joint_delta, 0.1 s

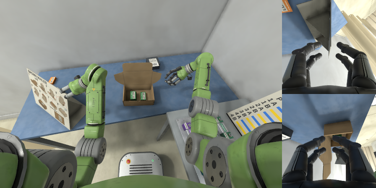R joints 19 20 53 27 89 -131 -133, 616 -218 177, 11 63 -77, -99 17 0, 18, tips 18 -17 146, 18 17 147, -18 17 147, -18 -17 146. L joints -3 -25 76 75 -3 -140 -16, 453 375 282, 8 79 -61, -73 46 50, 39, tips 18 28 147, 18 -28 147, -18 -28 147, -18 28 147. Torso joints 736. Base. Head -2 56. Camera 105 -3 770, 56 -2 -83, -3 -100 0

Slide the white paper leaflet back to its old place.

R500500500500500500500501t500500500i500500500m500500500r500500500 L516498491506489526478499t500500500i500500500m500500500r500500500 B500500500
